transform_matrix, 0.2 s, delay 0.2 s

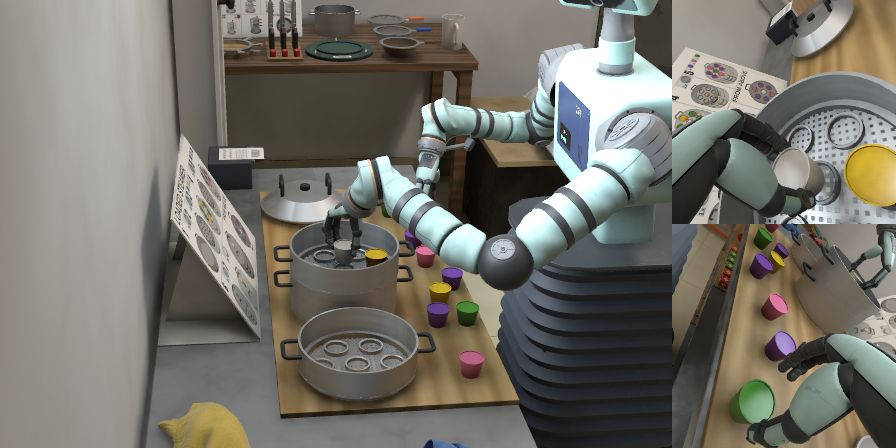R 311 -281 76, 0 0 -100, 50 87 0, 57, tips 13 4 105, 18 73 105, 3 74 105. L 534 44 144, 0 0 -100, -61 79 0, 34, tips 13 -13 105, 18 -59 105, 4 -59 105. Base. Camera 704 1670 999, -8 -89 -44, -100 9 1
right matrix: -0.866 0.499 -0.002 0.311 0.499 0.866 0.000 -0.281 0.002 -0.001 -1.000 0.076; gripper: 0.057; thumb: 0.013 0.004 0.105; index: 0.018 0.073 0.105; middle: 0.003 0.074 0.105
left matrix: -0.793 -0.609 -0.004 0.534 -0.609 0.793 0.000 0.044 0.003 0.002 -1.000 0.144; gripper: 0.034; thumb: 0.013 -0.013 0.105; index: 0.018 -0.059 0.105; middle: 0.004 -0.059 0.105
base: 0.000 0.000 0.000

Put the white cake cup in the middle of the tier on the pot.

right matrix: -0.867 0.499 0.004 0.310 0.499 0.866 0.006 -0.279 -0.001 0.007 -1.000 0.059; gripper: 0.056; index: 0.018 0.074 0.105
left matrix: -0.793 -0.609 -0.004 0.536 -0.609 0.793 0.000 0.042 0.003 0.002 -1.000 0.131; gripper: 0.019; thumb: 0.014 -0.030 0.101; index: 0.017 -0.047 0.103; middle: 0.004 -0.053 0.103
